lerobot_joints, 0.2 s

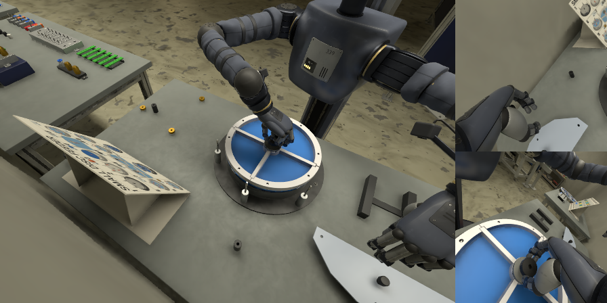R joints 90 12 -86 89 117 -69 -49, 420 101 133, 0 -1 -100, -53 85 -1, 32, tips 14 24 124, 24 71 125, 6 71 124, -10 40 61, -21 40 55. L joints 117 81 -97 100 85 -74 20, 520 451 243, 0 0 -100, -100 -1 0, 24, tips 15 -27 125, 24 -66 126, 6 -66 125, -10 -40 66, -22 -39 60. Torso joints 603. Base. Camera 812 346 641, -38 -47 -80, -79 61 1
{"right_j1.pos": 90.3, "right_j2.pos": 12.0, "right_j3.pos": -85.9, "right_j4.pos": 88.6, "right_j5.pos": 117.1, "right_j6.pos": -69.2, "right_j7.pos": -49.0, "right_grip.pos": 34, "right_thumb_x.pos": 13.6, "right_thumb_y.pos": 23.9, "right_thumb_z.pos": 123.8, "right_index_x.pos": 24.1, "right_index_y.pos": 71.4, "right_index_z.pos": 125.1, "right_middle_x.pos": 6.0, "right_middle_y.pos": 71.1, "right_middle_z.pos": 124.3, "right_ring_x.pos": -9.8, "right_ring_y.pos": 39.8, "right_ring_z.pos": 60.7, "right_little_x.pos": -20.7, "right_little_y.pos": 39.7, "right_little_z.pos": 54.8, "left_j1.pos": 117.2, "left_j2.pos": 81.0, "left_j3.pos": -96.7, "left_j4.pos": 100.3, "left_j5.pos": 85.1, "left_j6.pos": -74.2, "left_j7.pos": 20.3, "left_grip.pos": 25, "left_thumb_x.pos": 15.0, "left_thumb_y.pos": -27.3, "left_thumb_z.pos": 124.5, "left_index_x.pos": 24.0, "left_index_y.pos": -65.6, "left_index_z.pos": 125.6, "left_middle_x.pos": 6.0, "left_middle_y.pos": -66.4, "left_middle_z.pos": 125.3, "left_ring_x.pos": -10.0, "left_ring_y.pos": -40.0, "left_ring_z.pos": 65.5, "left_little_x.pos": -21.6, "left_little_y.pos": -39.3, "left_little_z.pos": 59.5, "t1.pos": 602.7, "forward.pos": 0.0, "left.pos": 0.0, "turn_left.pos": 0.0}

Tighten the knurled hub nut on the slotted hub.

{"right_j1.pos": 94.5, "right_j2.pos": 17.5, "right_j3.pos": -91.1, "right_j4.pos": 100.4, "right_j5.pos": 105.5, "right_j6.pos": -54.2, "right_j7.pos": -18.8, "right_grip.pos": 18, "right_thumb_x.pos": 17.6, "right_thumb_y.pos": 42.4, "right_thumb_z.pos": 119.3, "right_index_x.pos": 22.6, "right_index_y.pos": 61.0, "right_index_z.pos": 123.2, "right_middle_x.pos": 6.0, "right_middle_y.pos": 62.1, "right_middle_z.pos": 122.3, "right_ring_x.pos": -9.8, "right_ring_y.pos": 40.2, "right_ring_z.pos": 58.4, "right_little_x.pos": -20.7, "right_little_y.pos": 39.4, "right_little_z.pos": 53.6, "left_j1.pos": 117.1, "left_j2.pos": 81.1, "left_j3.pos": -96.8, "left_j4.pos": 100.5, "left_j5.pos": 85.0, "left_j6.pos": -74.0, "left_j7.pos": 20.3, "left_grip.pos": 25, "left_thumb_x.pos": 15.2, "left_thumb_y.pos": -27.0, "left_thumb_z.pos": 124.5, "left_index_x.pos": 24.0, "left_index_y.pos": -65.7, "left_index_z.pos": 125.6, "left_middle_x.pos": 6.0, "left_middle_y.pos": -66.5, "left_middle_z.pos": 125.3, "left_ring_x.pos": -10.0, "left_ring_y.pos": -40.1, "left_ring_z.pos": 65.7, "left_little_x.pos": -21.5, "left_little_y.pos": -38.8, "left_little_z.pos": 59.6, "t1.pos": 604.3, "forward.pos": 0.0, "left.pos": 0.0, "turn_left.pos": 0.0}
